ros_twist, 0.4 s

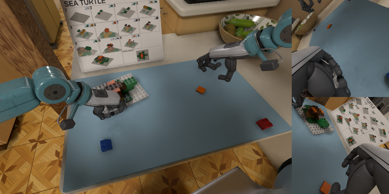R 430 -379 136, 0 -1 -100, 91 43 0, 26, tips 16 19 106, 16 76 108, 6 44 74. L 477 -29 41, 0 0 -100, -7 100 0, 3, tips 18 -33 107, 19 -59 108, 7 -43 67. Base. Head -24 52. Camera 199 -30 470, 56 -25 -79, -41 -91 0

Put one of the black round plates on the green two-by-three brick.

right_twist: {linear: {x: 0.000, y: 0.000, z: 0.000}, angular: {x: 0.00, y: 0.00, z: 0.00}}
right_gripper: {position: 0.026}
right_thumb: {thumb_x: 0.000, thumb_y: 0.000, thumb_z: 0.000}
right_index: {index_x: 0.000, index_y: 0.000, index_z: 0.000}
right_middle: {middle_x: 0.000, middle_y: 0.000, middle_z: 0.000}
left_twist: {linear: {x: -0.001, y: 0.001, z: 0.003}, angular: {x: 0.00, y: 0.00, z: 0.00}}
left_gripper: {position: 0.000}
left_thumb: {thumb_x: 0.000, thumb_y: 0.000, thumb_z: 0.000}
left_index: {index_x: 0.000, index_y: 0.000, index_z: 0.000}
left_middle: {middle_x: 0.000, middle_y: 0.000, middle_z: -0.003}
cmd_vel: {linear: {x: 0.000, y: 0.000}, angular: {z: 0.000}}
head: {pan: 0.00, tilt: 0.00}
